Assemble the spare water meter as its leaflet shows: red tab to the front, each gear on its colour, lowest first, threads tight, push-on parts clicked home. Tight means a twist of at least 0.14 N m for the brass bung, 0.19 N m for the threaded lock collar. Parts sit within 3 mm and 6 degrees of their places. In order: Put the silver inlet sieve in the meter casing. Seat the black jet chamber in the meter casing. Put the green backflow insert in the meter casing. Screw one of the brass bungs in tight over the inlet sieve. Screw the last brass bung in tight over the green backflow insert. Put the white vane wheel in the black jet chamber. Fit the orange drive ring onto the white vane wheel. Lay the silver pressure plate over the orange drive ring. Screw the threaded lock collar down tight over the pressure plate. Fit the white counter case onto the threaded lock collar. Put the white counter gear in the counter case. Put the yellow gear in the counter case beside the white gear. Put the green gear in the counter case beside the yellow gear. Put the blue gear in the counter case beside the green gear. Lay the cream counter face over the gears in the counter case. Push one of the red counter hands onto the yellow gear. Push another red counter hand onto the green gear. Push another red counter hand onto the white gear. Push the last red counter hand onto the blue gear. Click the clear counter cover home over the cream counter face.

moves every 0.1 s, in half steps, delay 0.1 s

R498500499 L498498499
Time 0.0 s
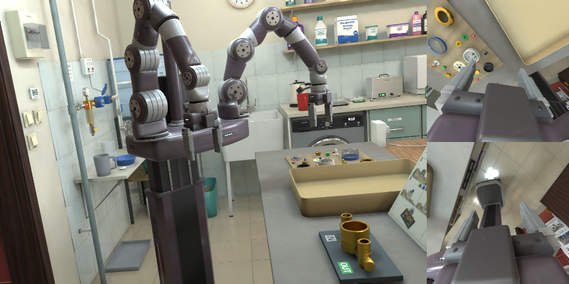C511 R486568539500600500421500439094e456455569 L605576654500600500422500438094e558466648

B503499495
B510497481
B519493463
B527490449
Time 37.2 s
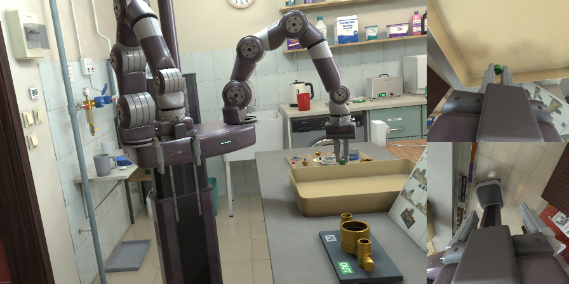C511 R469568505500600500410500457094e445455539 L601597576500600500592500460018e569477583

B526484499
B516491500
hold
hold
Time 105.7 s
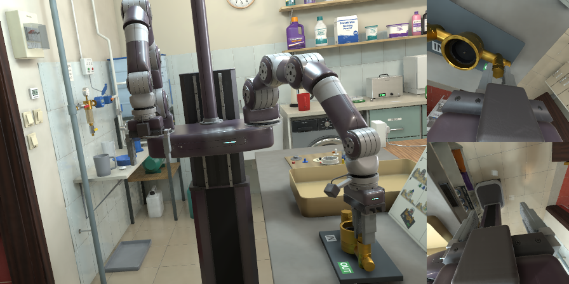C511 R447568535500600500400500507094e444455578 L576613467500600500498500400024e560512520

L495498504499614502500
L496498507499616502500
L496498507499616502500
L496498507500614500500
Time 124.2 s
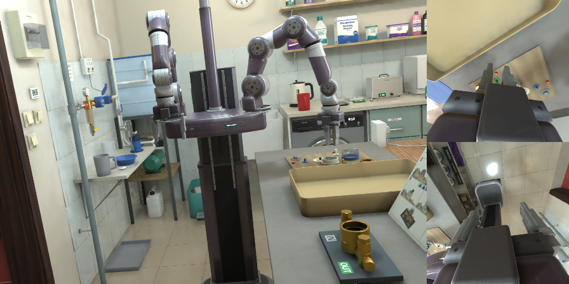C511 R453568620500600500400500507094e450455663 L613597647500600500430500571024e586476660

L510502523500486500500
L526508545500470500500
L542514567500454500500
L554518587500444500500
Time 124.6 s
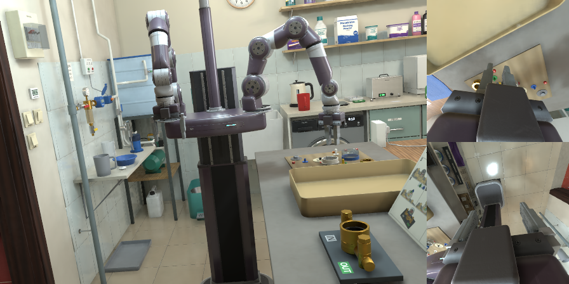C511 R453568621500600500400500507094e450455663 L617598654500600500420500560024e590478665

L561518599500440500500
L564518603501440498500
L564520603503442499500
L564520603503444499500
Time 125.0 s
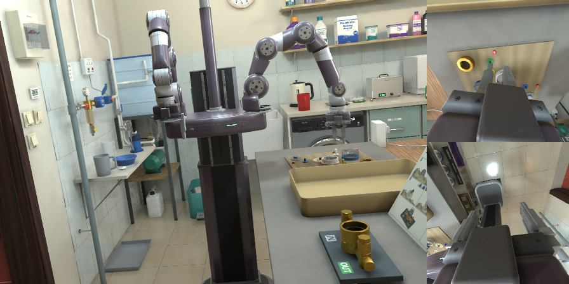C511 R453568621500600500400500507094e450455663 L631603675499600499402500520024e599484678

L565520604503446499500
L565520606503448499500
L563520605501452498500
L564520603502454496500
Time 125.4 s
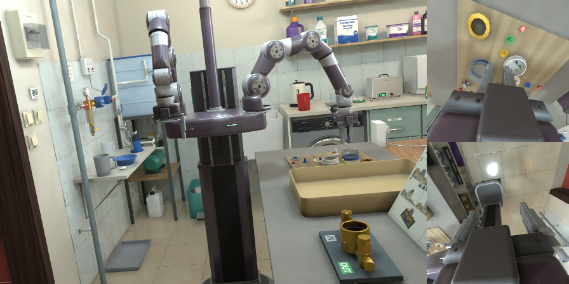C511 R453568621500600500400500507094e450455663 L645608697499600499402499480024e607494692

L565520604503456499500
L565520601503458499500
L564524598503460499500
L559528591501466498500
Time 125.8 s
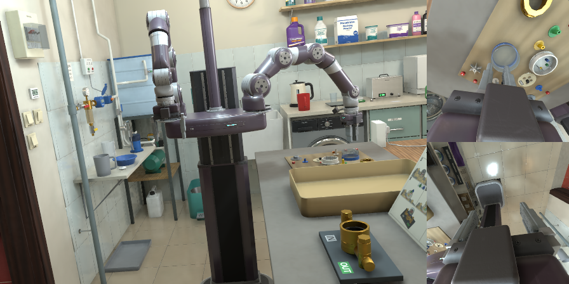C511 R453568621500600500400500507094e450455663 L660613718499600499413499450024e613510704

L540536566502478496500
L521538538504490497500
L510522516504496497500
hold
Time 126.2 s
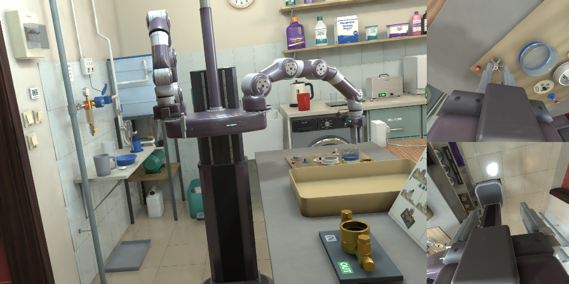C511 R453568621500600500400500507094e450455663 L668621731499600499421499438024e615524709

L499498497
hold
hold
hold
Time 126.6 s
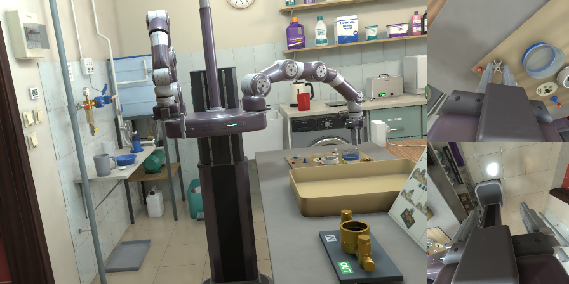C511 R453568621500600500400500507094e450455663 L668621731500600500421500438024e615524709

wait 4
L492500503
L485504508
L485510508
L487516507
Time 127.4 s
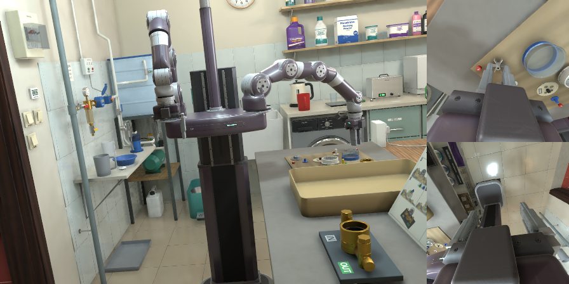C511 R453568621500600500400500507094e450455663 L666622732500600500421500438024e614523710

L491520504
L496522500
L498516499500500500500
L498512499
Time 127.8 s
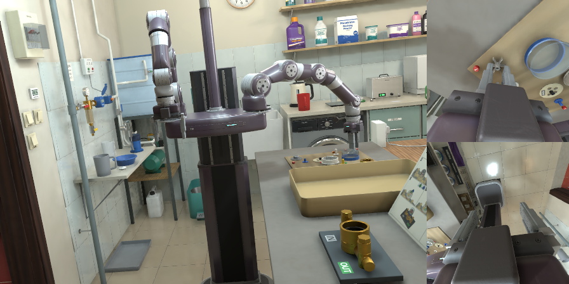C511 R453568621500600500400500507094e450455663 L665627733500600500421500438024e614527710

hold
L498502499
hold
hold
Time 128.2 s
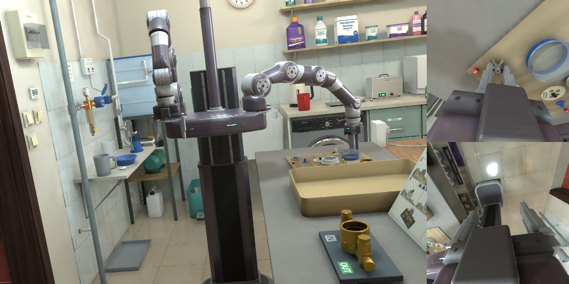C511 R453568621500600500400500507094e450455663 L665628733500600500421500438024e614529710

L498496499500500500476
hold
hold
hold
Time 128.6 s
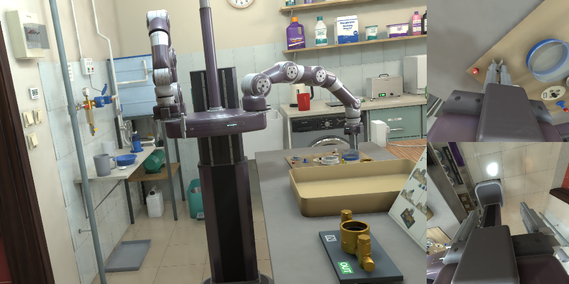C511 R453568621500600500400500507094e450455663 L665628733500600500421500438011e614529710

hold
L498504499
L498508499
L496508498
hold
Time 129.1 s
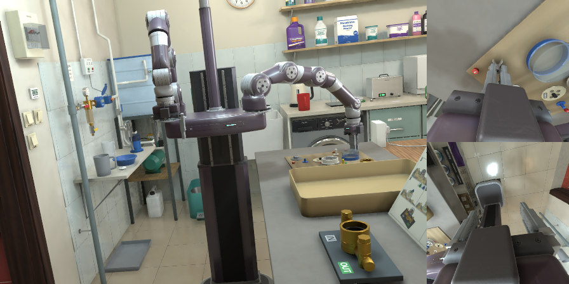C511 R452568621500600500400500507094e450455663 L665628733500600500421500438011e614529710

hold
L496482498
L495454493
L486424470500494500500
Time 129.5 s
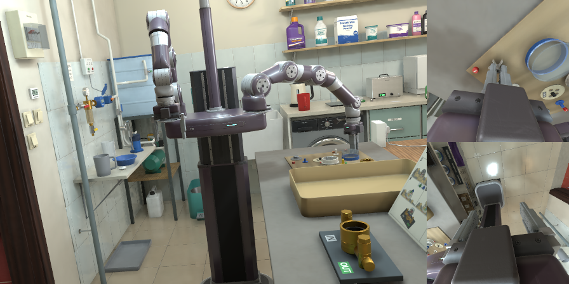C511 R453568621500600500400500507094e450455663 L665624733500600500421500438011e614524710

L469414439500486500500
L456432407499482502500
L446458386498482504500
L444474378499484502500
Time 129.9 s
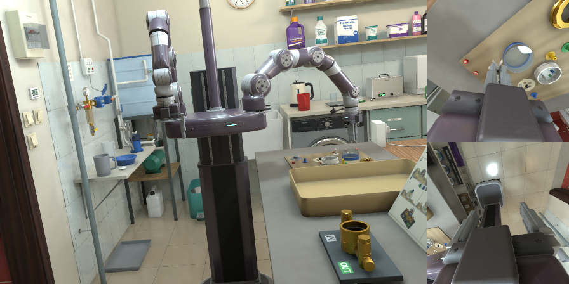C511 R452568621500600500400500507094e450455663 L657611715501600501429501429011e610503700

L442478377499486502500
L442476377496486503500
L442476377496488503500
L442476377499492502500
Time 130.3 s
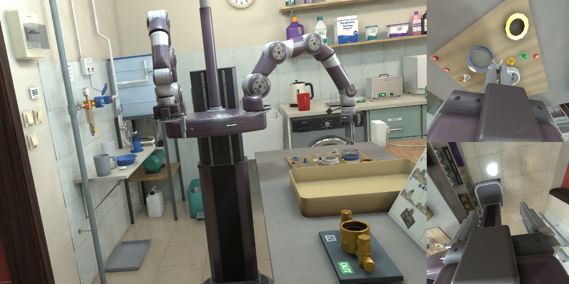C511 R453568621500600500400500507094e450455663 L645606689501600500437501423011e605490685

L444476378499494502500
L444476378497496501500
L443476380
L445476381
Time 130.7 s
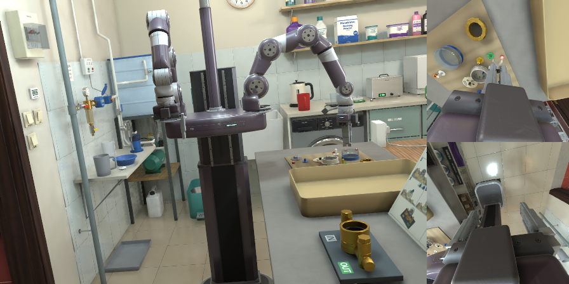C511 R453568621500600500400500507094e450455663 L633601663501600501439501421011e597483669

L446478386498504504500
L456482407499512502500
L467486433497516501500
L482490466
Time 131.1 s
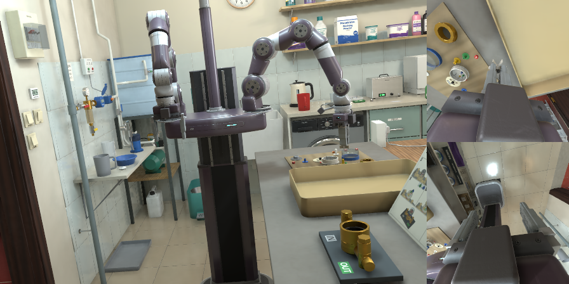C511 R453568621500600500400500507094e450455663 L624597643501600501434501425011e591479658

hold
L497498501
hold
hold
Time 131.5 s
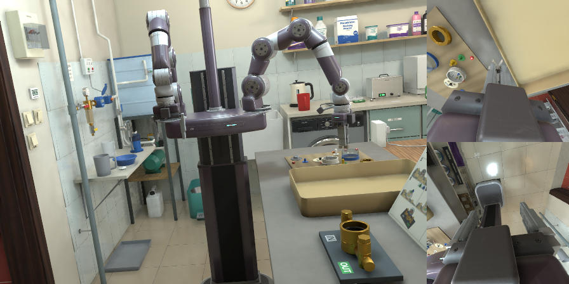C511 R453568621500600500400500507094e450455663 L623597642500600500433500426011e590479657

hold
hold
hold
L496498503
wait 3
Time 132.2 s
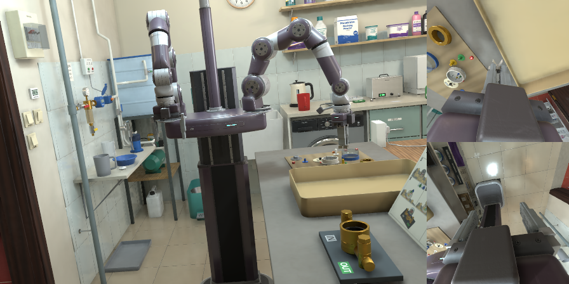C511 R453568621500600500400500507094e450455663 L623597642500600500433500426011e590479657

B503500500
B511500500
B523500501
B535500502
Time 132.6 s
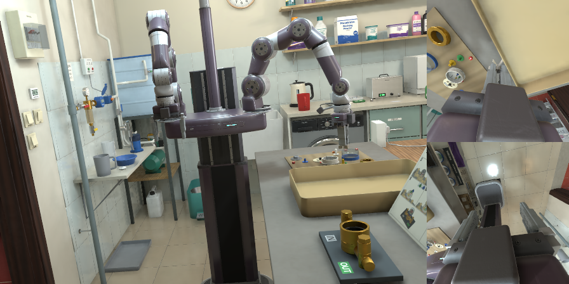C511 R453568618500600499400500507094e450455658 L623597639500600499433499426011e590479652

B545500502
B553500502
B559500502
B562500503
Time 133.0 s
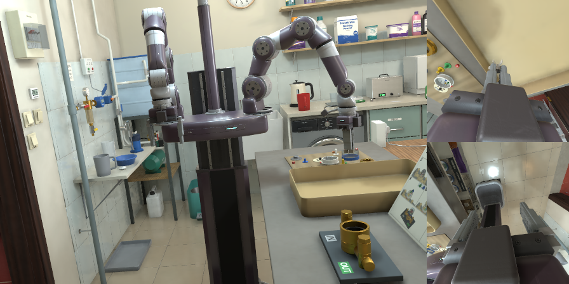C511 R452568593500600500400500506094e449455635 L621597616500600500433500425011e589479631

B562500503
B560500503
B556500502
B550500502
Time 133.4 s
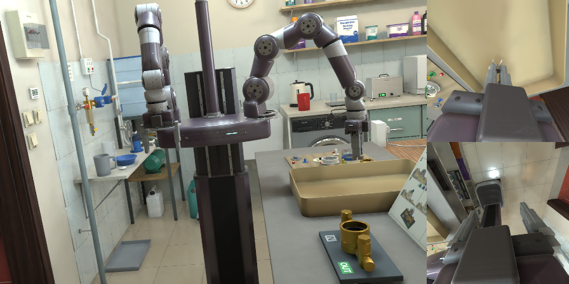C511 R451568567500600500400500505094e447455609 L620597591500600500434500425011e588479606

L498498504 B541500502
B530500501
B518500500
hold
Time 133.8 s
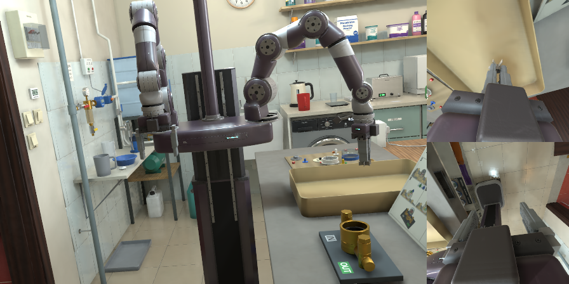C511 R450568552500600500400500505094e447455596 L620597577500600500434500425011e587479592

hold
hold
hold
hold
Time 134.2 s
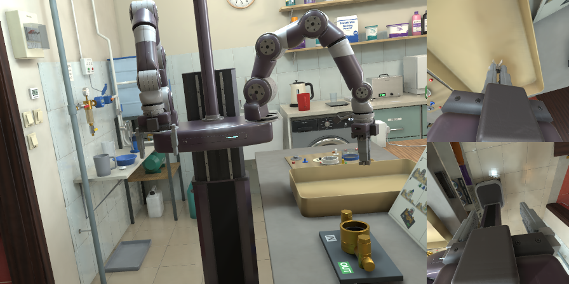C511 R450568554500600500400500505094e447455595 L620597578500600500434500424011e587479592

hold
hold
L498498504
hold
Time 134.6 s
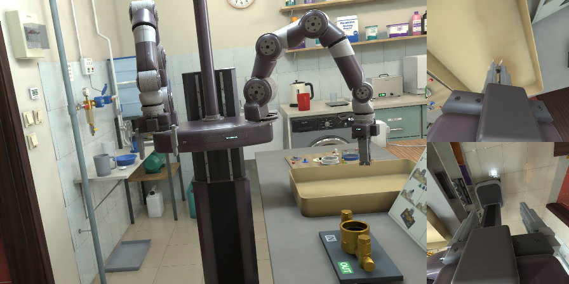C511 R450568553500600500400500505094e447455595 L620597577500600500434500425011e587479592

hold
L489500478
L477502452
L466502426
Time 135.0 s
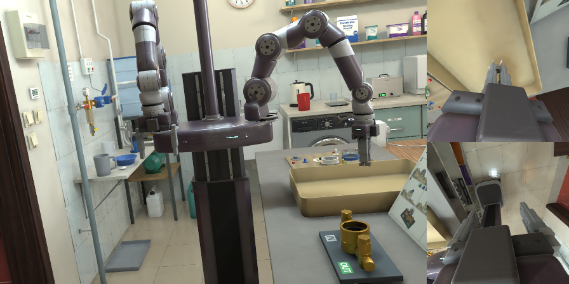C511 R450568553500600500400500505094e447455595 L618597573500600500434500424011e586479589

L457504405
L452504394
L450506388497502501500
L450506388
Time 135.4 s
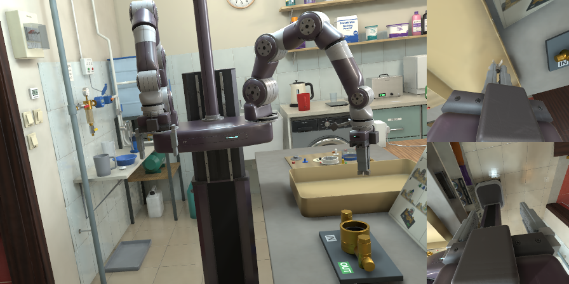C511 R450568553500600500400500505094e447455595 L608599551501600501434501425011e580482575

L450506388
L450504388497498501500
L450504388497496501500
L450504388497494501500
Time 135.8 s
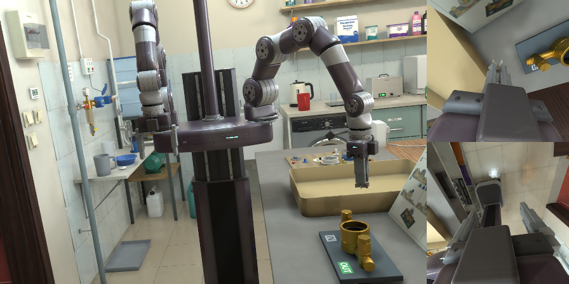C511 R450568553500600500400500505094e447455595 L597601527500600501435501424011e574487562

L450504388497492501500
L450504388497488501500
L450506388497488501500
L452514394497488501500
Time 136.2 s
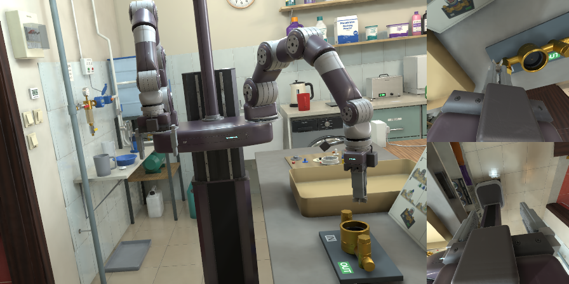C511 R450568553500600500400500505094e447455595 L586602502500600501441501419011e567497549

L456522403497488501500
L470534432
L484540465
L495526488
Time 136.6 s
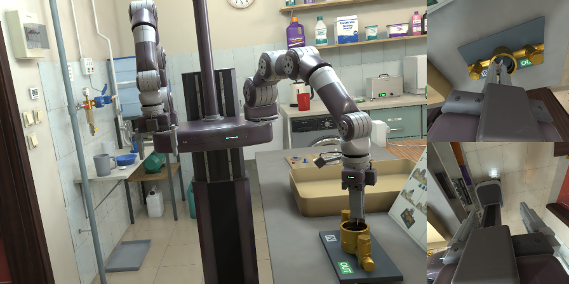C511 R450568553500600500400500505094e447455596 L579609487500600501446501416011e563510541

hold
L500506500
hold
hold
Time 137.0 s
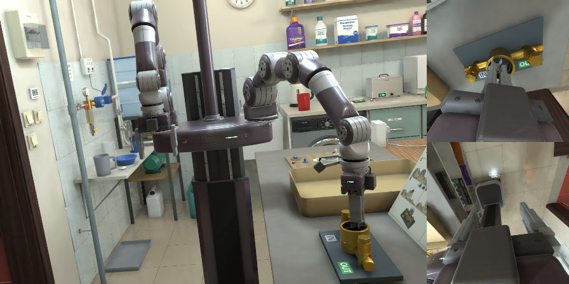C511 R450568553500600500400500505094e447455595 L579610487500600501446501416011e563511540

hold
hold
L496510498500500513500
L491514495502500526500
L488518496501502521500
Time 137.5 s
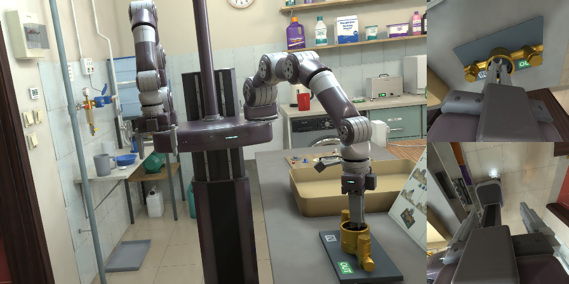C511 R450568553500600500400500505094e447455595 L579610487495600502446499416011e565514540

L488518496
hold
hold
hold
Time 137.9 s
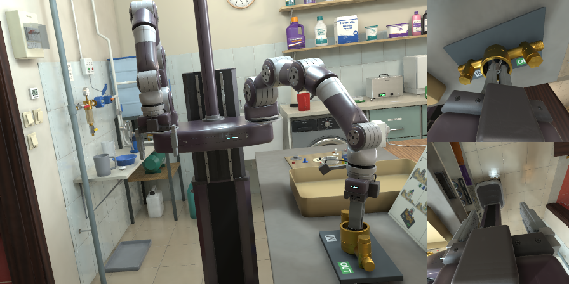C511 R450568553500600500400500505094e447455596 L577613486488599502445495416011e565516540

hold
hold
hold
hold
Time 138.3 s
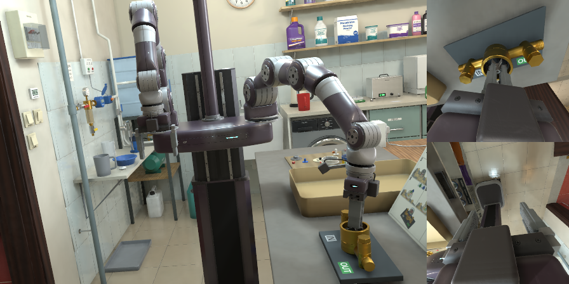C511 R450568553500600500400500505094e447455595 L577613486488599502445495416011e565516540

hold
hold
hold
hold
L501498503
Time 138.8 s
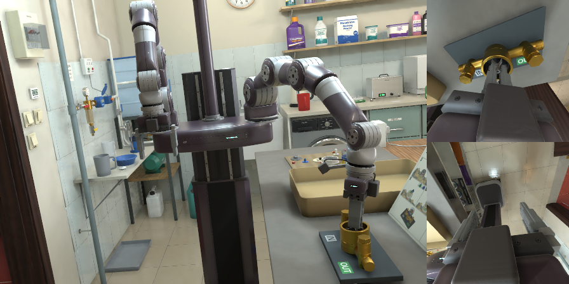C511 R450568553500600500400500505094e447455596 L577613486488599502445495416011e565516540

hold
L498498504
hold
hold
Re501502498 L497498501505500503500e504504488
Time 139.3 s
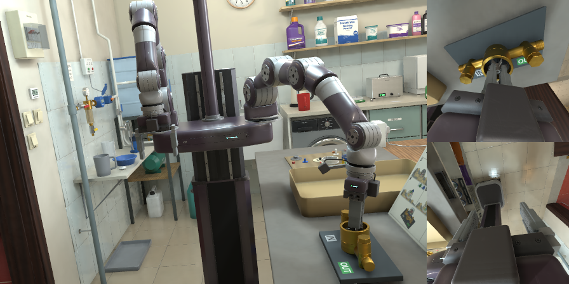C511 R450568553500600500400500505094e447455596 L577613486488599502445495416011e565515540

Re501504498 L496498503510500503500e505504482
L495500504
hold
L498500504
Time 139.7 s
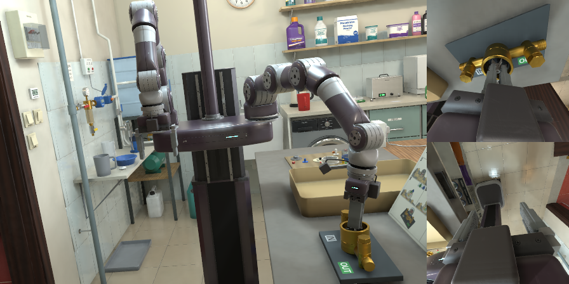C511 R450568553500600500400500505094e447456596 L577613486487599506446498416011e566516537

L499502502
L499502502
hold
hold
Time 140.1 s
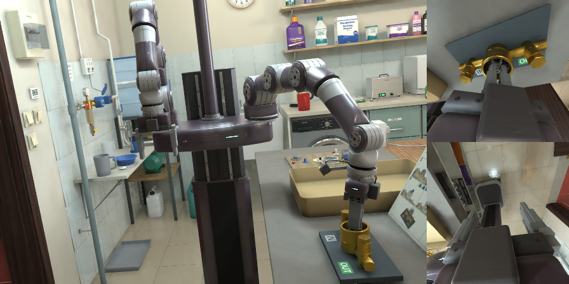C511 R450568553500600500400500505094e447456596 L577614486487599506446498416011e566516537

hold
L498504504
L498508504
L499508502
L499506502500500500510
